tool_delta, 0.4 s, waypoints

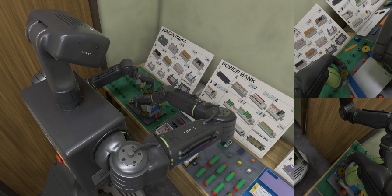R -4 797 665, 0 100 0, -81 0 59, 21, tips 15 29 125, 24 64 125, 6 64 126, -10 40 66, -22 39 59. L 10 797 827, -1 100 0, -92 -1 -40, 21, tips 15 -29 125, 24 -64 126, 6 -64 125, -10 -40 66, -22 -39 59. Base. Camera 862, 1 72 70, 100 -1 0

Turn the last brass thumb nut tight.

R500500500500500502481t503526490i498488496m499486494r500500497l501500497 L500500500500500502480t504468486i497516494m499515492r500500497l501500497 B500500500
